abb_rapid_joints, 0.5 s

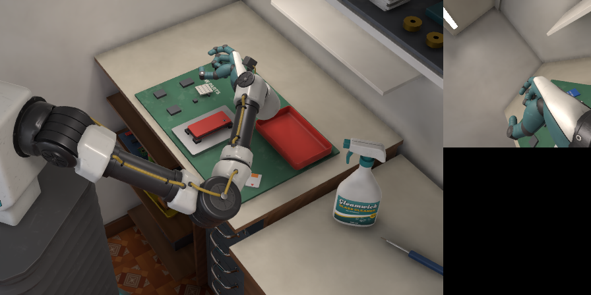R joints 14 59 99 128 -49 21, 504 -280 1089, 0 99 -14, 100 0 3, 34, tips 15 13 110, 15 81 110, 6 44 75, -10 40 66, -21 39 59. Torso joints 351. Base. Camera -716 -800 2172, 64 25 -73, 35 -94 -1
MoveAbsJ [14.0,59.1,99.4,127.8,-49.1,21.4], vmax, fine, tool0;
g_MoveTo 33.9;
Set_thumb [15.4,13.2,109.6];
Set_index [15.2,80.6,110.2];
Set_middle [6.1,43.7,74.6];
Set_ring [-9.9,39.7,65.9];
Set_little [-21.2,38.8,59.2];
Set_torso [351.4];
Set_base [0.0,0.0,0.0];

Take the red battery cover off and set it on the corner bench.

MoveAbsJ [18.3,61.1,104.2,108.1,-66.3,2.7], vmax, fine, tool0;
g_MoveTo 34.3;
Set_thumb [15.4,12.8,109.2];
Set_index [15.2,80.7,110.2];
Set_middle [5.9,43.7,75.0];
Set_ring [-9.9,40.1,66.0];
Set_little [-21.0,38.8,59.1];
Set_base [-0.1,-0.1,0.0];
